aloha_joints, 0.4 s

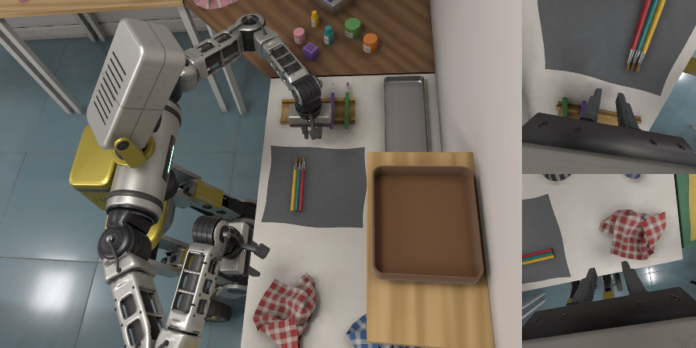R joints 99 64 -82 143 91 -94 79, 316 -201 161, 26 0 -97, 0 -100 0, 45. L joints 75 49 -74 108 82 -97 -33, 425 205 74, 0 0 -100, -100 0 0, 27. Torso joints 326. Base. Camera 549 -502 1222, -20 44 -88, 98 10 -17
[1.301, 0.859, -1.286, 1.892, 1.426, -1.698, -0.577, 0.24, 1.731, 1.113, -1.431, 2.499, 1.585, -1.632, 1.387, 0.41, 0.326, 0.000, 0.000, 0.000]

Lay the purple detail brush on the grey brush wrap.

[1.315, 0.984, -1.289, 1.738, 1.441, -1.658, -0.847, 0.29, 1.731, 1.113, -1.432, 2.499, 1.585, -1.632, 1.388, 0.41, 0.326, 0.000, 0.000, 0.000]
